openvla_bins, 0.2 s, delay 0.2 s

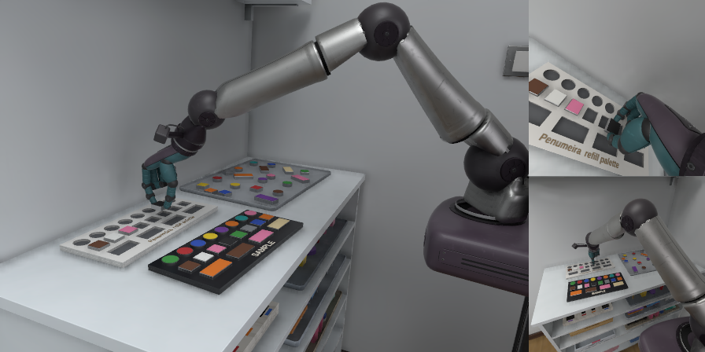R -226 55 908, -4 96 26, -88 -16 45, 13, tips 15 28 124, 15 66 125, 7 45 63, -11 43 56, -22 42 51. Base. Camera 362, 5 -96 -27

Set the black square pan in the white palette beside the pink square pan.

124 132 124 129 124 127 0 128 128 128 128 128 128 128 128 128 128 128 128 128 128 128 128 128 128
